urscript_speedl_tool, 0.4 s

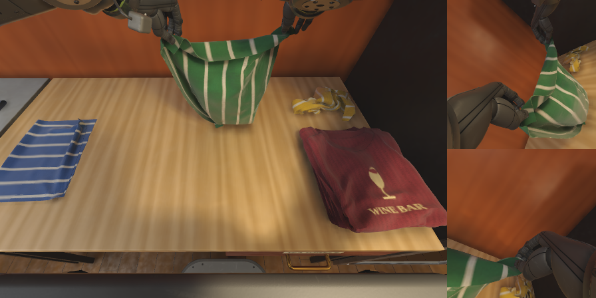R 132 177 441, 0 92 39, 30 -37 88, 0, tips 14 38 101, 18 49 105, 6 47 105, -11 43 102, -23 44 92. L -106 179 398, 0 94 34, -52 29 -80, 0, tips 15 -40 101, 18 -51 106, 2 -47 105, -11 -43 102, -24 -44 92. Base. Head 0 54. Camera 1328, 0 81 58, 100 0 0

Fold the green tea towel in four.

speedl(in_tool([0.003, -0.001, -0.001, 0.00, 0.00, 0.00]), a=5) # right
rq_move(254) # right
set_thumb([0.000, 0.000, 0.000]) # right
set_index([0.000, 0.000, 0.000]) # right
set_middle([0.000, 0.000, 0.000]) # right
set_ring([0.000, 0.000, 0.000]) # right
set_little([0.000, 0.000, 0.000]) # right
speedl(in_tool([-0.002, 0.002, 0.000, 0.00, 0.00, 0.00]), a=5) # left
rq_move(255) # left
set_thumb([0.000, 0.000, 0.000]) # left
set_index([0.000, 0.000, 0.000]) # left
set_middle([0.000, 0.000, 0.000]) # left
set_ring([0.000, 0.000, 0.000]) # left
set_little([0.000, 0.000, 0.000]) # left
set_base([-0.005, 0.158, -0.009])
set_head([0.00, 0.00])
